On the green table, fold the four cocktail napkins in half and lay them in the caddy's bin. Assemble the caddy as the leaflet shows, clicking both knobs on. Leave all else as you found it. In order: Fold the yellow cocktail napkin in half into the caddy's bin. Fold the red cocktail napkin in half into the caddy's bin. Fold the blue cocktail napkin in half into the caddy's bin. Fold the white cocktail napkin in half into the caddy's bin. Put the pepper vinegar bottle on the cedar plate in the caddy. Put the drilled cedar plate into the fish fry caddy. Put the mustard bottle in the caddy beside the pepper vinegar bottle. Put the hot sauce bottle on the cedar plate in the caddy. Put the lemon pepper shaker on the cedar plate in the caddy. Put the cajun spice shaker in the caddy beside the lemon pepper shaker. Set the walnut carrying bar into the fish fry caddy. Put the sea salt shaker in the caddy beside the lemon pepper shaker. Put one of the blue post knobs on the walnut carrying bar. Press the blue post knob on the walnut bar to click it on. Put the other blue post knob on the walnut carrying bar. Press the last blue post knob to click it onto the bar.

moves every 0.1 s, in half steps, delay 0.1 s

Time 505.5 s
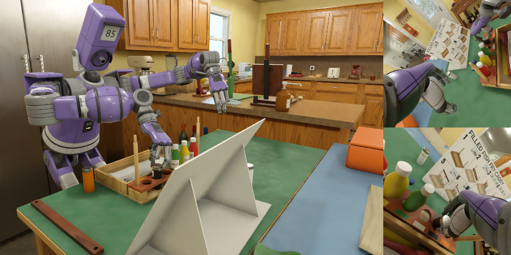C515 R474583439485597483578501437023t516524624i525563626m506563625r490543556e391536436 L530547499521598503488500599054t515488624i524419626m507418625r490459566e490520586

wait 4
Rt502516496i498491497m500493497
Rt501505499i499497499m500498499
R500502500t500499500i500501500m500501500
Rt500499500i500501500m500502500
Rt500499500i500502500m500502500
Rt500498500i500502500m500503500
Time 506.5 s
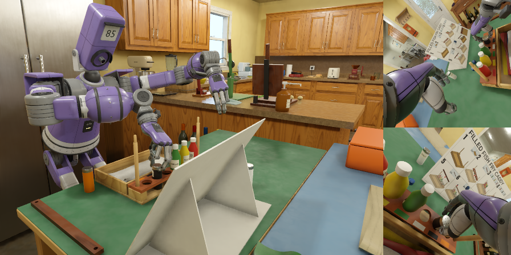C515 R474583439485597483578501437028t516522624i525565626m507565626r490543556e391536436 L530547499521598503488500599054t515488624i524419626m507418625r490459566e490520586

Rt500495500i500508500m500507500r500499502
Rt500490500i500513499m500511500r500499505
Rt500493500i499511499r500499505
Rt500498500r500499506
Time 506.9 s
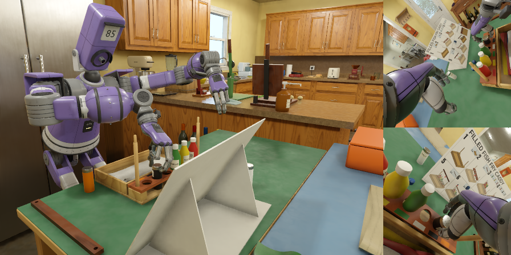C515 R474583439485597483578501437047t516514624i524576625m507576626r490541560e391536436 L530547499521598503488500599054t515488624i524419626m507418625r490459566e490520586

Rt500502500i499501500r500499505
Rr500499504
hold
Rr500500501
hold
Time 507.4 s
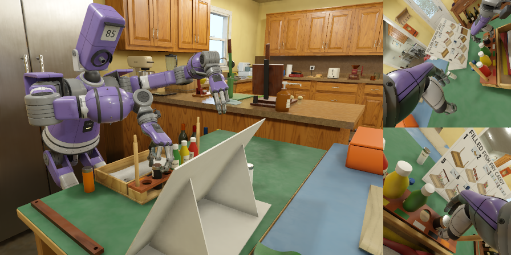C515 R474583439485597483578501437046t515516624i523577625m507577626r490540566e391536436 L530547499521598503488500599054t515488624i524419626m507418625r490459566e490520586

Rt499500500
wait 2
R501482501
R503466503497498500500
R501456504
R500458506t500498500i500503500m500503500
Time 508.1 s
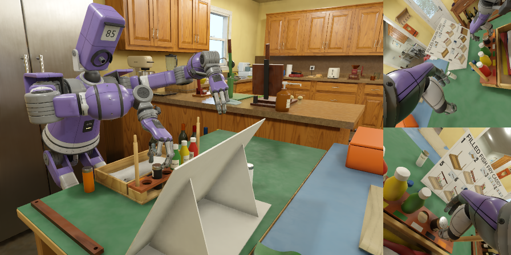C515 R474577440485597482578500438046t515516624i523577625m507577626r490540566e391534436 L530547499521598503488500599054t515488624i524419626m507418625r490459566e490520586

R497464506499496501500t500496500i500504500m500504500
R493470507496490501500
R482474510496482501500
R468476516496476501500
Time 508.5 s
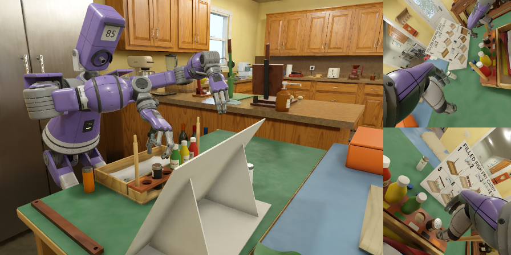C515 R473571441486597478582500443053t515513624i523581625m507581626r490540566e390531436 L530547499521598503488500599054t515488624i524419626m507418625r490459566e491520586

R452478520497474503500e453486479
R442480524497472503500e442488476
R437484522497468503500e432494475
R432490517497466503500e423500475
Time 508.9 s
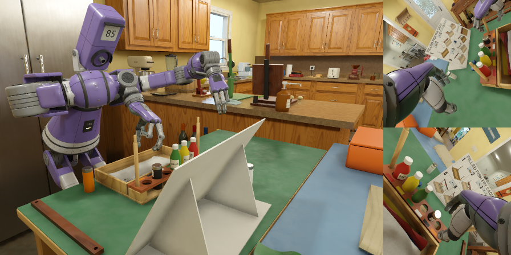C515 R462567445490596473592499462054t515512624i523581625m507581626r490540566e378529431 L530547499521598503488500599054t515488624i524419626m507418625r490459566e490520587

R434498508496464501500e419500479
R436502499496464501500e418506484
R436504493494462503500e408510485
R436506491496464501500e405512491
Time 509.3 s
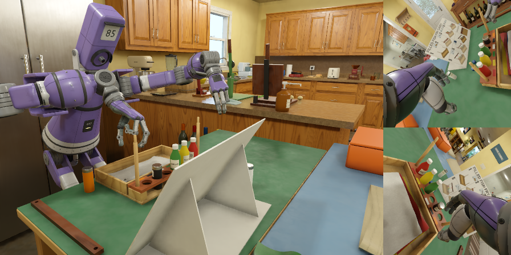C515 R449566446496594467599499487054t515512624i523581625m507581626r490540566e361530427 L530548499521598503488500599054t515488624i524419626m507418625r490459566e491520587

R436506488496464501500e404506498
R435506486496466501500e404512504
R438506489494468500500e407508509
R441510489494470500500
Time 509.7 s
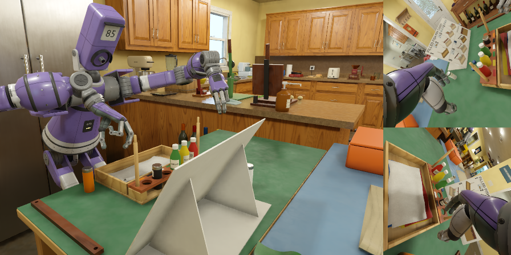C515 R436568443505593464599499512054t515512624i523581625m507581626r490540566e341532428 L530547499521598503488500599054t515488624i524419626m507418625r490459566e490520587

R443512492496472501500
R449514495497474500500
R455520497497476500500
R455526497497480500500
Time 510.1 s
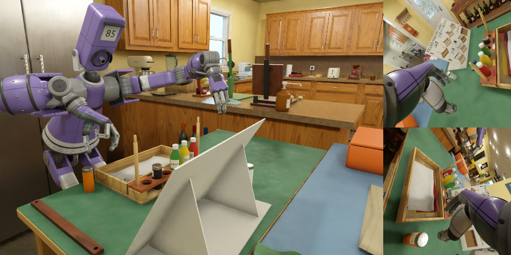C515 R425570442512592462595500530054t515512624i523581625m507581626r490540566e326534432 L530547499521598503488500599054t515488624i524419626m507418625r490459566e490520586

R459530499500482500500
R463530500500484500500
R467530499499486499500
R472526500497488500500
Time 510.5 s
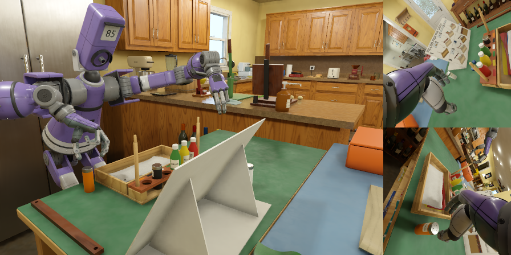C515 R418577442517591463591500542054t515512624i523581625m507581626r490540566e315535437 L530547499521598503488500599054t515488624i524419626m507418625r490459566e490520586

R483516500
R494506500500496500500
hold
hold
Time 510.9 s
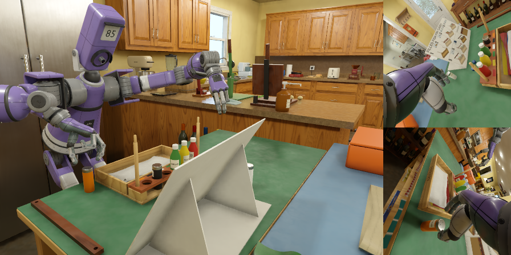C515 R416579442519591463589500545054t515512624i523581625m507581626r490540566e313535439 L530547499521598503488500599054t515488624i524419626m507418625r490459566e490520586

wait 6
R501504499
R501508496
R501512496
R501512496
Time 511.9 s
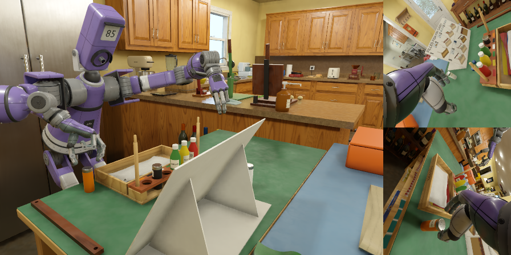C515 R416580441519591463589500545054t515512624i523581625m507581626r490540566e313535439 L530547499521598503488500599054t515488624i524419626m507418625r490459566e490520586

R503510497501502501500
R503510497
R501512496
R503512494
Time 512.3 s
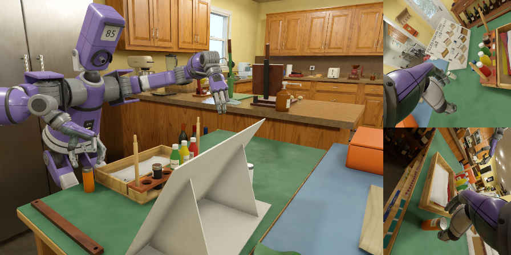C515 R416582441518591464590500544054t515512624i523581625m507581626r490540566e314536438 L530547499521598503488500599054t515488624i524419626m507418625r490459566e490520586

R503510494
R503510494
R501510496
R501510496
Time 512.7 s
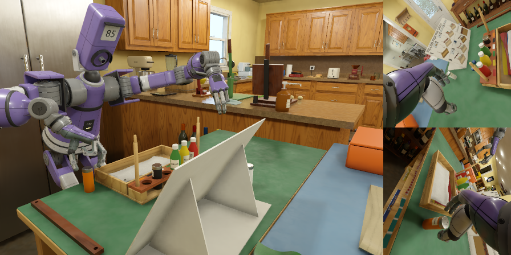C515 R417584440518591464590500544054t515512624i523581625m507581626r490540566e314536438 L530547499521598503488500599054t515488624i524419626m507418625r490459566e490520586

R503508497
hold
hold
hold
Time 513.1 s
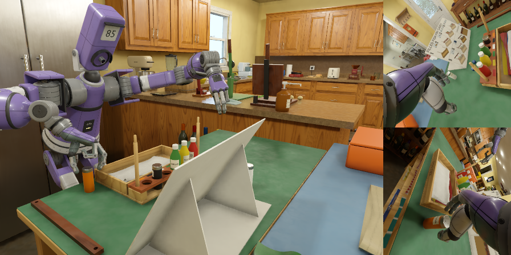C515 R417585439518591464590500544054t515512624i523581625m507581626r490540566e314536438 L530547499521598503488500599054t515488624i524419626m507418625r490459566e490520586

Rt500505500i500496500m500496500
Rt500506500i500495500m500495500
Ri500495500m500494500
Rt500504500i500495500m500494500
Rt500504500i500495500m500494500
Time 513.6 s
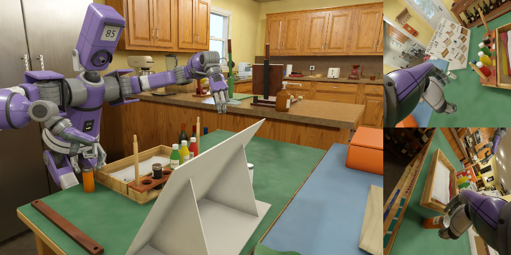C515 R417585439518591464590500544042t515518624i523575625m507575626r490540566e314536438 L530547499521598503488500599054t515488624i524419626m507418625r490459566e490520586

Rt500504500i500495500m500494500
Rt500504500i500495500m500494500
Rt500504500i500495500m500494500
Rt500504500i500495500m500494500
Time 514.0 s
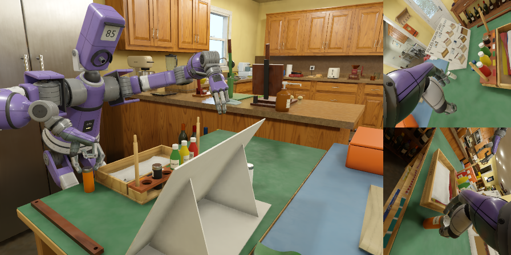C515 R417585439518591464590500544030t515522625i523569625m507567626r490540566e314536438 L530547499521598503488500599054t515488624i524419626m507418625r490459566e490520586

Rt500505500i500495500m500494500
Rt500500499i500495500m500499500
Ri500495500m500500499
Rt501508498i500498499m500495498
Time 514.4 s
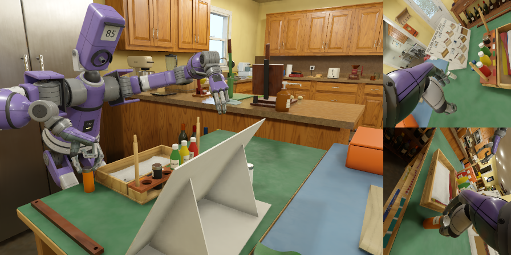C515 R417585439518591464590500544028t515522624i524564626m507565626r490540566e314536438 L530547499521598503488500599054t515488624i524419626m507418625r490459566e490520586

Rt501517497i499495498m499491497r500500498
Rt501519496i499494498r500500497
hold
Rm500491496r500500497
Ri499493498r500500497
